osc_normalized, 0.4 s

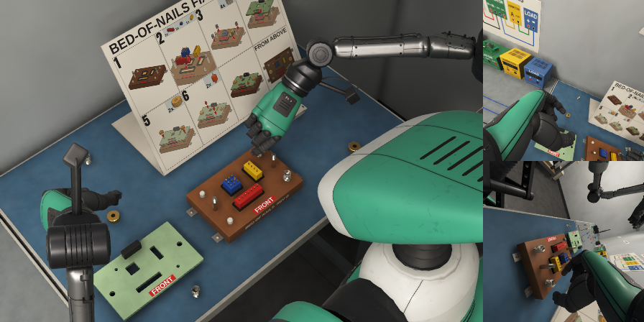R 477 -153 74, 41 19 -89, -35 94 4, 22, tips 15 21 124, 15 72 125, 7 43 69, -10 41 62, -22 40 56. L 455 234 323, 19 -74 -65, -86 -44 25, 25, tips 15 -19 125, 15 -73 126, 6 -44 74, -10 -40 66, -22 -39 60. Camera -102 498 1156, 42 -43 -80, -73 -68 -1

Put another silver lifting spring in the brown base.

[-0.070, -0.033, 0.339, 0.000, 0.000, 0.000, 0.56, 0.000, 0.008, 0.000, 0.000, 0.000, 0.000, -0.006, 0.000, 0.013, 0.001, 0.002, 0.008, 0.000, -0.003, 0.009, -0.040, -0.036, -0.118, 0.178, 0.168, -0.367, 0.69, -0.001, -0.019, -0.005, 0.001, 0.024, -0.005, -0.007, 0.000, -0.005, 0.000, 0.000, -0.007, 0.000, 0.000, 0.000]
